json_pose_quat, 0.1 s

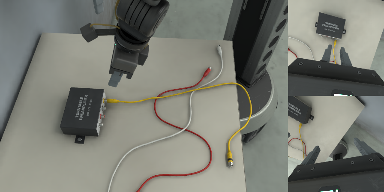R 590 -117 197, 0 0 -100, 0 -100 0, 110. L 659 89 131, 24 -24 -94, -71 -71 0, 28. Camera 879 482 695, -34 -45 -83, -77 64 -3
{"right": {"position": [0.590, -0.117, 0.197], "rotation": [0.000, 1.000, 0.000, 0.000], "gripper": 0.110}, "left": {"position": [0.659, 0.089, 0.131], "rotation": [0.066, 0.910, -0.377, 0.162], "gripper": 0.028}}

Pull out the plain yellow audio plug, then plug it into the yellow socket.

{"left": {"position": [0.659, 0.090, 0.134], "rotation": [0.066, 0.910, -0.377, 0.160]}}
